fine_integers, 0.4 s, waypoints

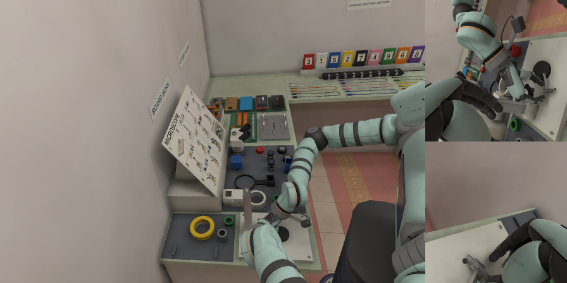R 428 111 843, 0 0 -100, 72 70 0, 11, tips 12 23 105, 13 56 105, 6 36 62. L 428 220 1003, 36 -1 -93, -4 100 -3, 40, tips 13 -13 104, 17 -66 106, 4 -66 105. Base. Camera 275 596 1681, 42 -66 -62, -88 -45 -12
42849,11143,84295,12244,28927,-15,1093,1245,2258,10450,1263,5599,10530,558,3625,6219,42785,21960,100255,-598,27712,-304,4018,1257,-1292,10428,1748,-6559,10567,375,-6583,10528,0,0,0

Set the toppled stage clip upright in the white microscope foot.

42839,11068,83035,12224,28908,0,1120,1240,2231,10452,1294,5610,10546,554,3626,6206,42777,21929,100263,-595,27711,-296,4009,1248,-1245,10500,1751,-6538,10565,397,-6597,10527,4,-3,-4
